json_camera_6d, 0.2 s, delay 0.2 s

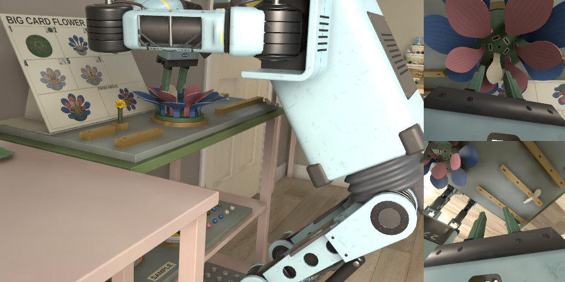R 41 -331 1419, -6 97 25, -39 -25 89, 37. L -110 -145 1280, -20 89 40, -71 15 -69, 42. Base. Camera 1085, 5 -97 -25
{"right": {"position": [0.041, -0.331, 1.419], "rotation": [-0.920, 0.041, -0.389, -0.386, -0.254, 0.887], "gripper": 0.037}, "left": {"position": [-0.110, -0.145, 1.280], "rotation": [0.676, 0.423, -0.603, -0.708, 0.145, -0.692], "gripper": 0.042}, "base": [0.000, 0.000, 0.000]}

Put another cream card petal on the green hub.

{"right": {"position": [-0.020, -0.306, 1.449], "rotation": [-0.962, -0.032, -0.272, -0.255, -0.256, 0.933], "gripper": 0.031}, "left": {"position": [-0.108, -0.168, 1.272], "rotation": [0.697, 0.419, -0.581, -0.686, 0.156, -0.711], "gripper": 0.042}, "base": [0.000, 0.000, 0.000]}
